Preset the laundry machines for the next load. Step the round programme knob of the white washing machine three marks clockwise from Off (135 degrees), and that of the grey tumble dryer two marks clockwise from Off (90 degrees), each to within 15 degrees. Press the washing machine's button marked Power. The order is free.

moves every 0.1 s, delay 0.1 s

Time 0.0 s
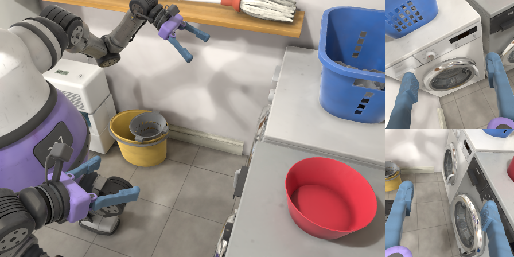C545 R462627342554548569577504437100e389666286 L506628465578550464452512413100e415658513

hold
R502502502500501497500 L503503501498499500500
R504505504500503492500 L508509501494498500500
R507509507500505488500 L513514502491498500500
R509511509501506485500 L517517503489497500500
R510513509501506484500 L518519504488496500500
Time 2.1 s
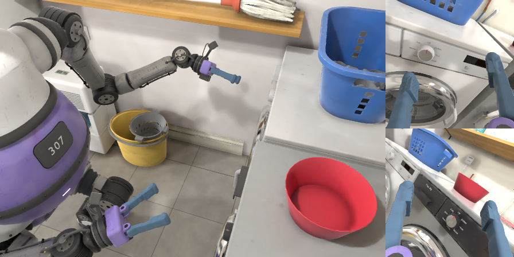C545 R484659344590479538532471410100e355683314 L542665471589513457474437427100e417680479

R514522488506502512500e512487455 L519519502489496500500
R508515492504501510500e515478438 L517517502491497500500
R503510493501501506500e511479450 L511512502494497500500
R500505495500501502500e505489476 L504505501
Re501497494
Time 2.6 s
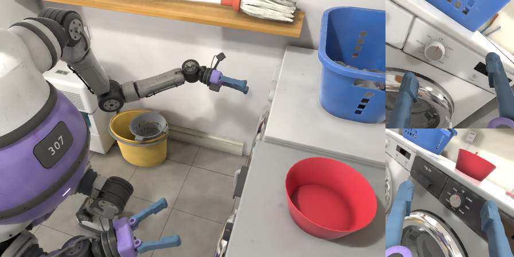C545 R488667339593490535533481407100e361675294 L549672472592507461478427435100e422680473

hold
hold
R502501500500500500469 L500500500500500500469
R512507496499503502500e515493488 L504501500498500500500
R523513492499507504500e529487479 L509503500497499500500
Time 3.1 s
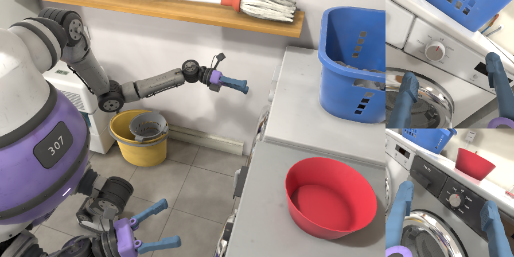C545 R489667339594490534532482407097e361675293 L549672472592507461478427435099e422681473

R532518491497512505500e537489486 L512505500496498500500
R534519495496515505500e539494500 L513505500495498501500
R530517499495517504500e535500513 L514506499495498501500
R525513503495517503500 L514507499495498500500
R520509505495517503500 L514508499494498500500
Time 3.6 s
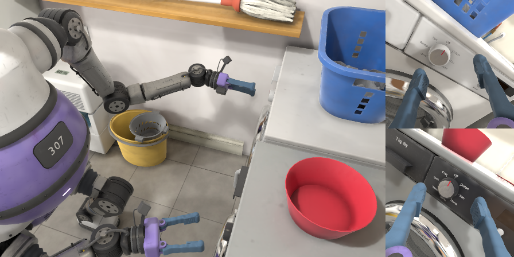C545 R507677337600500506506476403069e383672293 L557675472593503464480421442069e429680469

R517506505495518502500 L515507500494498501500
R515505504495518501500 L514507500495498501500
R514503503495517501500 L514506499495498500500
R511501502495515501500 L513505498496499500500
R510501501496513500491 L512504498497499501491
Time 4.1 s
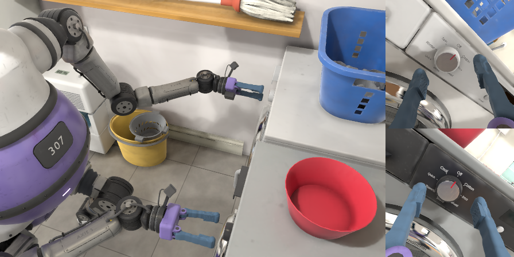C545 R515679340597501474476466409069e393675312 L565679472594500466482416450069e437678466

R512500498498508500500 L513502496498499501500
R515500495 L515500495
R513500494 L513500496
R509500497 L509500496
R505500499 L505500497
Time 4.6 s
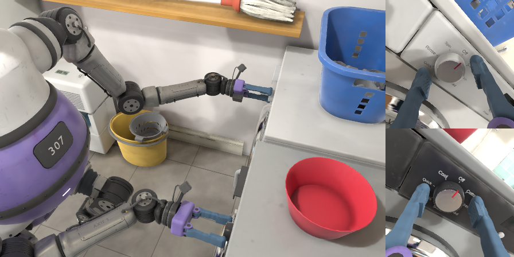C545 R521679338594500467469464412060e399674316 L571679470594500467483414451060e442676464

hold
R500500500
R499500500500500500473 L500500500500500500473
hold
hold
hold
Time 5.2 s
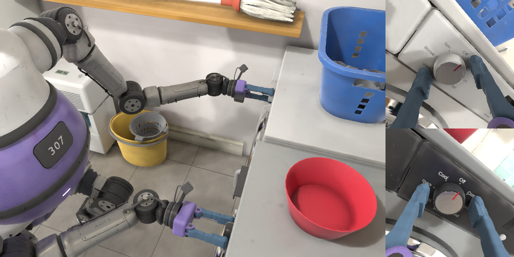C545 R522679338594500467469465412056e400673317 L572679470594500467483414451050e444675464

hold
R500500499
R500500499501500499500 L500500501502500499500
R500500499508500497500 L500500501512500495500
R500500499516500494500 L500500501524500491500e500500497
R500500499525500491500 L500500500536500486500
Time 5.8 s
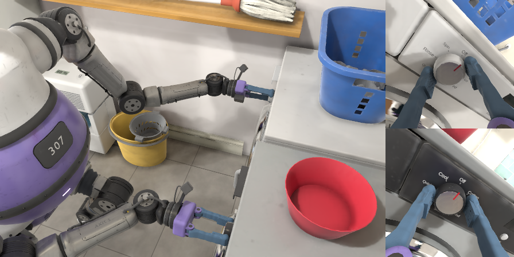C545 R522679338595500468469470410044e400674317 L572679470594500467481419444044e444675464

R500500499531500489500 L500500500545500483500
R500500499532500488500 L500500500548500482500
R500500499532500488500 L499500500549500482500e500500500
R500500499532500488500 L499499500549500482500
R500500499533500488500 L499499500548500483500
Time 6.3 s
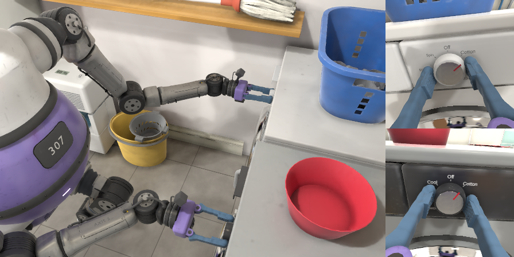C545 R522679338595500468469527409044e398675321 L572680470595500467468494406044e444675464

R500500499533500489500 L499499500548500483500e500501500
R500500499532500489500e500501501 L499499499549500482500
R500500499532500488500 L499500499549501482500
R500500499531500489500e501500500 L499500499546501483500
R500500499524500491500 L499500499535501487500
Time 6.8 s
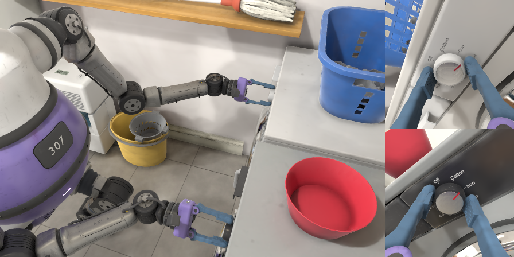C545 R522679338595500468481581444044e396676323 L572679470595500468481580443044e444675464

R500500499515501495500 L499500499523500492500
R500500499507501498500 L499500499511500497500
hold
hold
R500500499500500500519 L499500499500501500519
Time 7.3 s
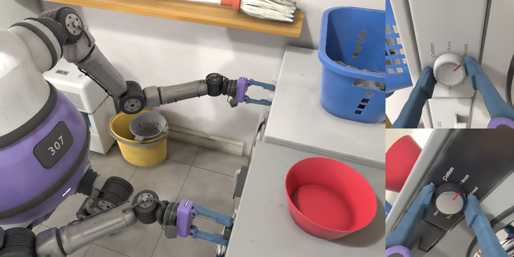C545 R522680338595500468489594467044e396676323 L573679470595500468493597477044e443675464

hold
hold
L500501500500500501500
L500500500
hold
